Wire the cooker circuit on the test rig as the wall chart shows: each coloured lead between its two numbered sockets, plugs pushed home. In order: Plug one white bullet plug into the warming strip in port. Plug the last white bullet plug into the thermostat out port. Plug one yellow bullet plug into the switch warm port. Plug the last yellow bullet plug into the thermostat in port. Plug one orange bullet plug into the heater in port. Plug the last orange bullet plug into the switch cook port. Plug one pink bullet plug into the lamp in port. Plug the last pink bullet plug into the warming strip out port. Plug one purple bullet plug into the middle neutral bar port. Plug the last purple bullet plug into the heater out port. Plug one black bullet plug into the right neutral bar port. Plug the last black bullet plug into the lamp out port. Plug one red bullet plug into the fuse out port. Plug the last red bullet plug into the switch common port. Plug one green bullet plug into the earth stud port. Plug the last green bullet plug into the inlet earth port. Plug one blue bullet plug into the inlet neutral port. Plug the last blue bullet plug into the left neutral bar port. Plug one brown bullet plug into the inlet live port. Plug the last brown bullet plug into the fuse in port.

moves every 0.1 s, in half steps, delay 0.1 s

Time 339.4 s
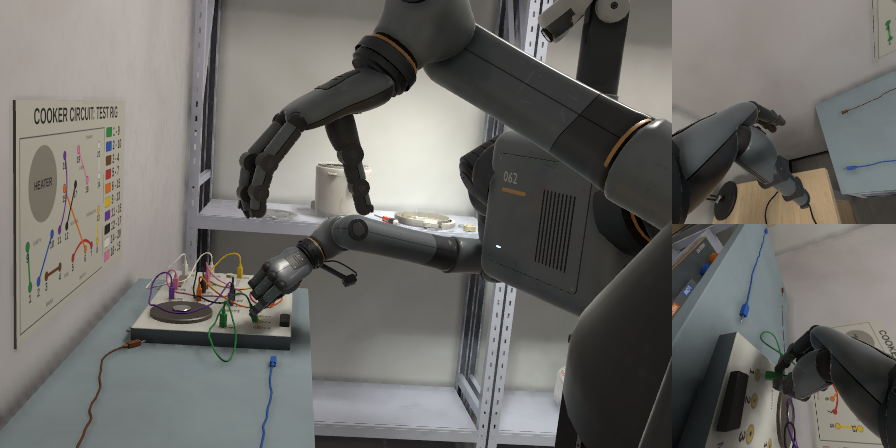C511 R473603571436576506467479408000t517535624i524557625m506545563r486543556e597577607 L498527421500600501594500535096t517513622i529394623m506393625r482393621e588523382

Rt503514495i499486494
Rt503511496i499488495
hold
Rt503511497
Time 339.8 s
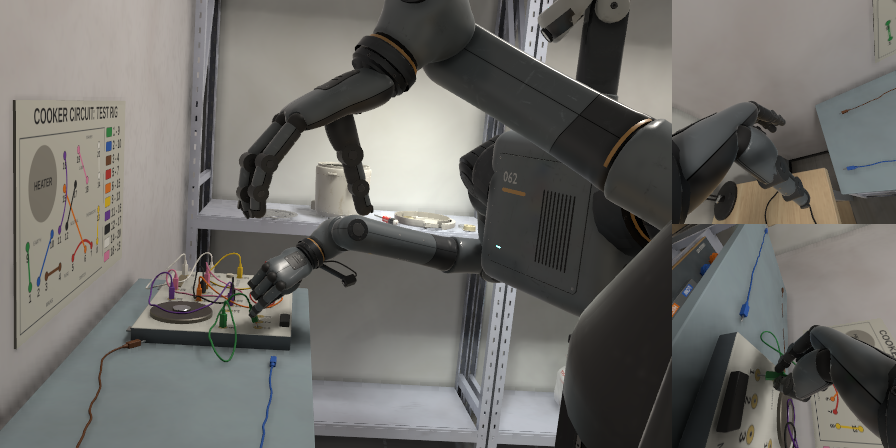C511 R473603571436576506467479408000t517536623i524557625m506545563r486543556e596577607 L498528421500600501594500535096t517513622i529394623m506393625r482393621e588523382

hold
hold
Rt503513496i499487495
Rt504515495i499485494
